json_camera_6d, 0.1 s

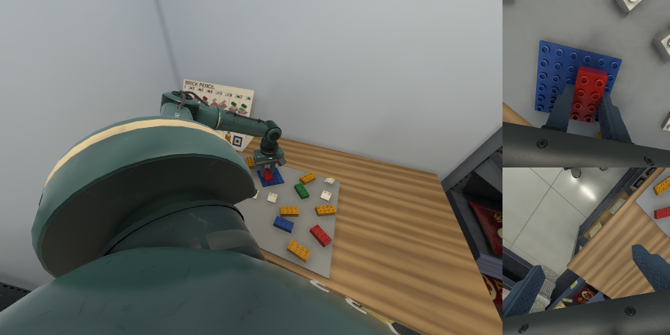R 326 145 119, 0 73 69, -50 -60 63, 110. L 67 25 758, 0 72 69, -97 17 -18, 30. Base. Head 60 43. Camera 575, 0 -73 -69
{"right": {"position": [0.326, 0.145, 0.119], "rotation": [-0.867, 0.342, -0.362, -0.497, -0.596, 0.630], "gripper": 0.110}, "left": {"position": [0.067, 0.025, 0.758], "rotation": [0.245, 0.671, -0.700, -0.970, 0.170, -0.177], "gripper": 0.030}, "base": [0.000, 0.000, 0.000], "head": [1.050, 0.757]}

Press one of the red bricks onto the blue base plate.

{"right": {"position": [0.326, 0.145, 0.119], "rotation": [-0.867, 0.342, -0.362, -0.498, -0.596, 0.630], "gripper": 0.110}, "left": {"position": [0.067, 0.031, 0.764], "rotation": [0.245, 0.671, -0.700, -0.970, 0.169, -0.177], "gripper": 0.000}, "base": [0.000, 0.000, 0.000], "head": [1.048, 0.757]}
